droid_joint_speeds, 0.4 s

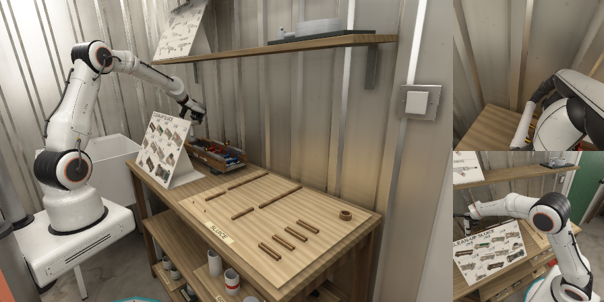R joints -10 25 89 -4 24 30, 801 184 175, 16 42 -89, 94 -33 1, 64, tips 21 7 177, 22 122 178, 9 64 88, -15 60 80, -31 60 73. Torso joints 478. Base. Camera -213 -814 483, 75 57 -33, 58 -81 -7

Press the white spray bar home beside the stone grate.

[0.00, 0.01, 0.00, 0.01, 0.00, -0.01, 0.64, 0.000, 0.000, 0.000, 0.000, 0.000, 0.000, 0.000, 0.000, 0.000, 0.000, 0.000, 0.000, 0.000, 0.000, 0.000, 0.000, 0.000, 0.000, 0.000]
